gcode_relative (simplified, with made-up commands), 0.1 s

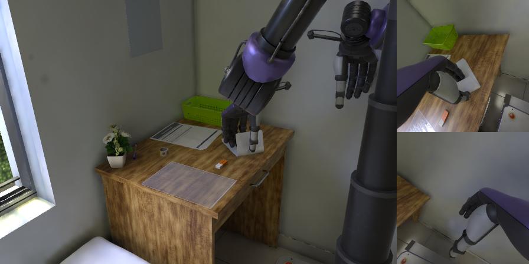R 205 -329 1017, 0 0 -100, 3 -100 0, 118, tips 16 -21 214, 37 123 219, 7 123 219, -22 124 213, -48 128 191. L 518 -177 790, -19 11 -98, -78 58 21, 65, tips 27 -58 219, 37 -148 219, 7 -149 219, -22 -151 213, -48 -155 191. Camera -24 1036 1445, 50 -76 -41, -84 -54 -2

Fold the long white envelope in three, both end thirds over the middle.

T2 G91 G1 X0.0 Y0.0 Z0.0 A0.0 B0.0 C0.0 S39.6
T2 M100 (thumb) 2.0 -8.9 -2.9
